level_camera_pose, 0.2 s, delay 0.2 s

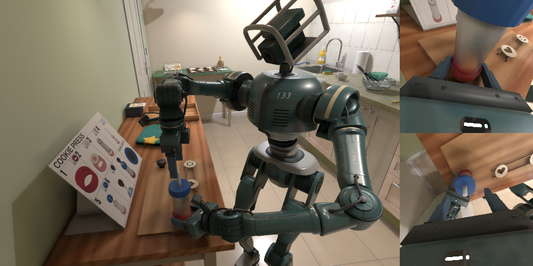R -86 363 539, 0 100 0, 8 0 100, 80. L -81 552 530, -67 42 61, 68 1 73, 67. Base. Camera 582, -2 44 90, 100 5 0
R479591385500600500508500600080 L480638382433542561568501573067 B500500500

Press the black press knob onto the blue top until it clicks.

R474588402495600497498503600080 L480638382433542561568501573057
